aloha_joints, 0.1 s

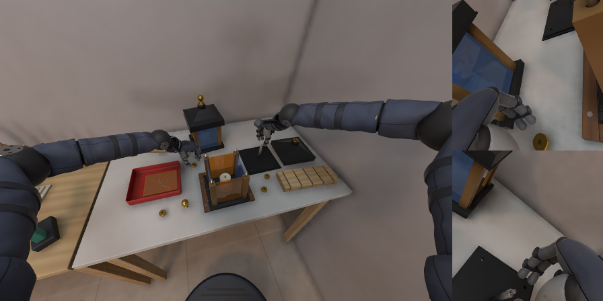R joints 104 35 -122 86 75 -38 48, 662 -168 128, 0 0 -100, 97 25 0, 26, tips 15 26 124, 24 67 125, 6 67 125, -10 40 66, -21 39 59. L joints 84 42 -106 86 79 -33 12, 616 158 40, 0 0 -100, -78 63 0, 37, tips 15 -21 124, 24 -72 126, 6 -73 126, -10 -40 66, -21 -39 60. Torso joints 697. Base. Head 0 45. Camera 132 0 591, 71 0 -70, 0 -100 0
[1.465, 0.726, -1.852, 1.505, 1.372, -0.576, 0.209, 0.39, 0.015, -0.021, 0.124, 0.024, -0.072, 0.126, 0.006, -0.073, 0.126, -0.010, -0.040, 0.066, -0.021, -0.039, 0.060, 1.821, 0.602, -2.132, 1.493, 1.318, -0.668, 0.844, 0.27, 0.015, 0.026, 0.124, 0.024, 0.067, 0.125, 0.006, 0.067, 0.125, -0.010, 0.040, 0.066, -0.021, 0.039, 0.059, 0.697, 0.000, 0.000, 0.000, 0.001, 0.782]

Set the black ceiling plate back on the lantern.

[1.441, 0.719, -1.854, 1.490, 1.357, -0.557, 0.210, 0.39, 0.015, -0.021, 0.124, 0.024, -0.072, 0.126, 0.006, -0.073, 0.126, -0.010, -0.040, 0.066, -0.021, -0.039, 0.060, 1.821, 0.602, -2.132, 1.491, 1.319, -0.668, 0.843, 0.26, 0.015, 0.026, 0.124, 0.024, 0.067, 0.125, 0.006, 0.068, 0.125, -0.010, 0.041, 0.066, -0.021, 0.039, 0.059, 0.697, 0.000, 0.000, 0.000, 0.002, 0.783]
